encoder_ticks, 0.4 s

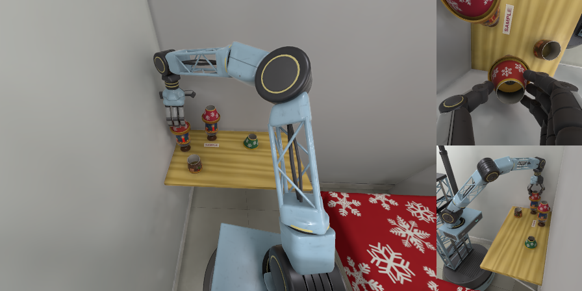R joints -14 42 53 74 -30 78 -131, 604 538 237, -3 4 -100, -97 -26 2, 66, tips 0 -44 176, 30 36 178, 0 46 178, -30 36 178. Torso joints 374. Base. Head 10 48. Camera 18 217 724, 66 12 -74, 17 -99 0
1888,2530,2645,2888,1706,2932,562,66,0,-44,176,30,36,178,0,46,178,-30,36,178,374,0,0,2048,2161,2593

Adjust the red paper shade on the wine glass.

1889,2530,2646,2889,1706,2931,563,80,0,-51,176,30,48,178,0,53,178,-30,48,178,374,0,0,2048,2161,2593
